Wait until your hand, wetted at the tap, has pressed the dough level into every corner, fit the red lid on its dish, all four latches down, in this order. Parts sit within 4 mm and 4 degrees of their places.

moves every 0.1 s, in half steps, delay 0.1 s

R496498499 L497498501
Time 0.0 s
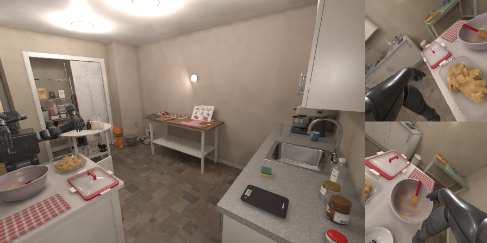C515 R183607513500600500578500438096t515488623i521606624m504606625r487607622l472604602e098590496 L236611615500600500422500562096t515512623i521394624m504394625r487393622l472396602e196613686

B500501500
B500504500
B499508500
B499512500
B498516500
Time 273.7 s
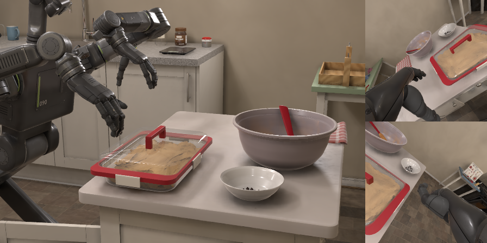C516 R452588558500600500594500467000t563587572i521593625m504594626r488594621l471604602e354563568 L462587682500600500406500533096t515513623i522394624m504394625r487394621l472395602e475544760

Rt501500500
hold
hold
Rt500500501
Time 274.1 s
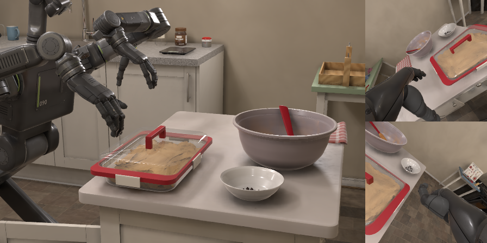C516 R452588558500600500594500467000t563587572i521593625m504594626r488594621l470604602e354563568 L462587682500600500406500533096t515513623i522394624m504394625r487394621l472395602e475544760

hold
Rt499500501
hold
hold
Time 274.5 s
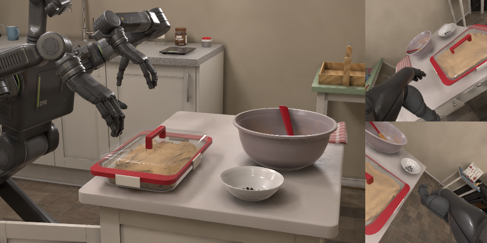C516 R452588558500600500594500467000t563587573i521593625m504594626r488594621l471604602e354563568 L462587682500600500406500533096t515513623i522394624m504394625r487394621l472395602e475544760

hold
Rt500500499
hold
hold
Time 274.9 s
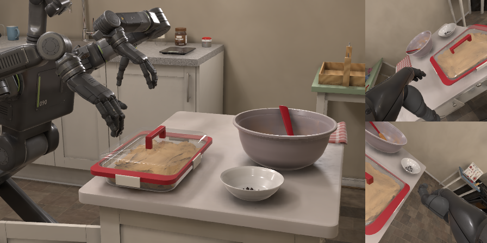C516 R452588558500600500594500467000t563587573i521593625m504594626r488594621l471604602e354563568 L462587682500600500406500533096t515513623i522394624m504394625r487394621l472395602e475544760

Rt499500500
hold
Rt501500500
Rt501500501
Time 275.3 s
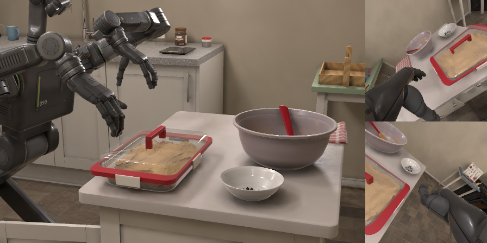C516 R452588558500600500594500467000t562587572i521593625m504594626r488594621l471604602e354563568 L462587682500600500406500533096t515513623i522394624m504394625r487394621l472395602e475544760

hold
hold
hold
hold
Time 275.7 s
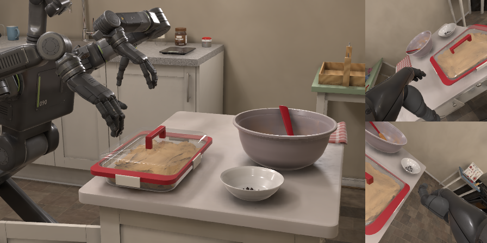C516 R452588558500600500594500467000t563587573i521593625m504594626r488594621l471604602e354563568 L462587682500600500406500533096t515513623i522394624m504394625r487394621l472395602e475544760

hold
hold
hold
Rt500500499
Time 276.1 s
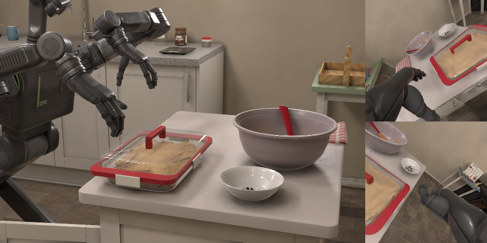C516 R452588558500600500594500467000t563587573i521593625m504594626r488594621l471604602e354563568 L462587682500600500406500533096t515513623i522394624m504394625r487394621l472395602e475544760

hold
Rt499500499
hold
Rt501500500
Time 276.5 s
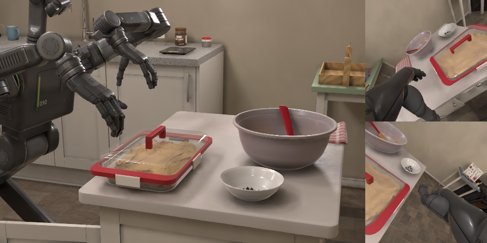C516 R452588558500600500594500467000t563587572i521593625m504594626r488594621l471604602e354563568 L462587682500600500406500533096t515513623i522394624m504394625r487394621l472395602e475544760

hold
Rt501500500
hold
Rt499500501
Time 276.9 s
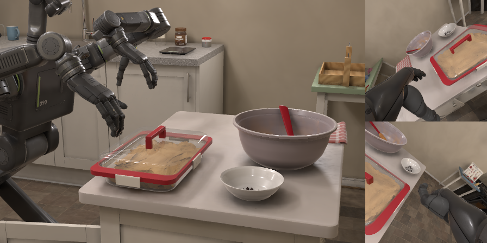C516 R452588558500600500594500467000t563587572i521593625m504594626r488594621l470604602e354563568 L462587682500600500406500533096t515513623i522394624m504394625r487394621l472395602e475544760

hold
Rt500500501
hold
Rt500500499
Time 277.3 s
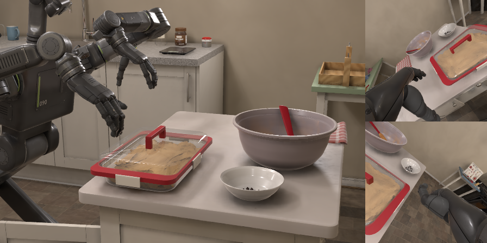C516 R452588558500600500594500466000t563587573i521593625m504594626r488594621l471604602e354563568 L462587682500600500406500533096t515513623i522394624m504394625r487394621l472395602e475544760

hold
hold
hold
Rt499500499
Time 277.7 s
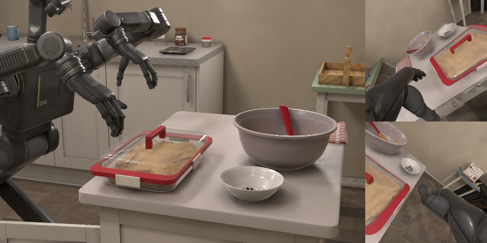C516 R452588558500600500594500467000t563587573i521593625m504594626r488594621l471604602e354563568 L462587682500600500406500533096t515513623i522394624m504394625r487394621l472395602e475544760

hold
Rt501500500
hold
hold
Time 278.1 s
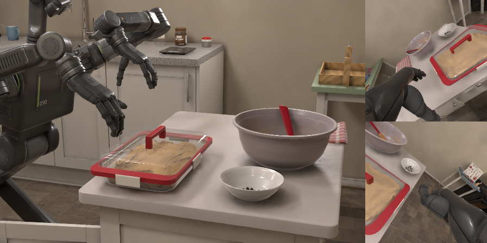C516 R452588558500600500594500467000t562587572i521593625m504594626r488594621l471604602e354563568 L462587682500600500406500533096t515513623i522394624m504394625r487394621l472395602e475544760

Rt500500501
hold
Rt499500501
hold
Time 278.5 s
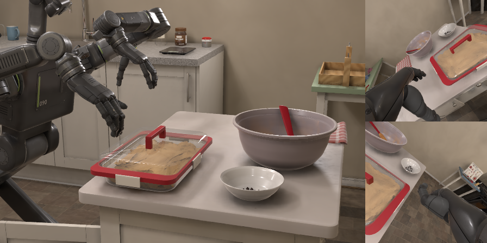C516 R452588558500600500594500467000t563587573i521593625m504594626r488594621l471604602e354563568 L462587682500600500406500533096t515513623i522394624m504394625r487394621l472395602e475544760

hold
Rt500500499
hold
hold
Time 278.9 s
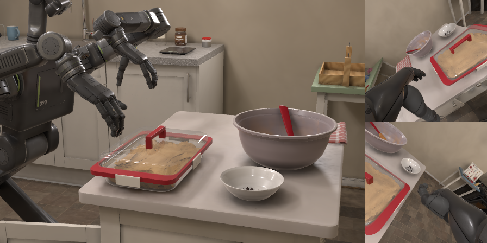C516 R452588558500600500594500467000t563587573i521593625m504594626r488594621l471604602e354563568 L462587682500600500406500533096t515513623i522394624m504394625r487394621l472395602e475544760

Rt499500499
hold
Rt501500500
hold
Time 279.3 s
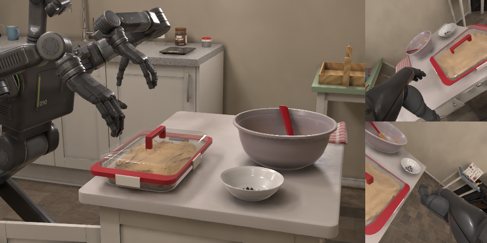C516 R452588558500600500594500467000t562587572i521593625m504594626r488594621l471604602e354563568 L462587682500600500406500533096t515513623i522394624m504394625r487394621l472395602e475544760

Rt501500501
hold
Rt500500501
hold
